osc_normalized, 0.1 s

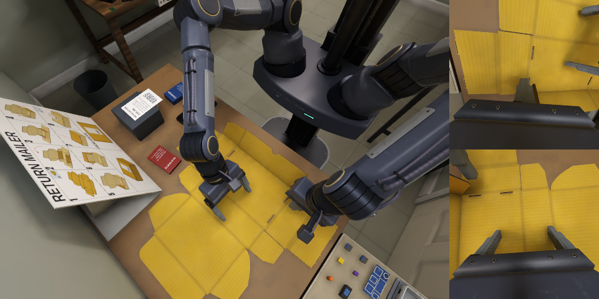R 584 71 18, 0 51 -86, 100 0 0, 99. L 488 199 48, 0 -22 -98, 1 -98 22, 0. Base. Camera 713 165 643, -33 -33 -88, -68 74 -2

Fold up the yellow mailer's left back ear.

[0.003, -0.002, -0.002, 0.000, 0.000, 0.000, -0.82, 0.110, 0.060, -0.020, 0.048, -0.003, 0.011, 1.00, 0.000, 0.000, 0.000]
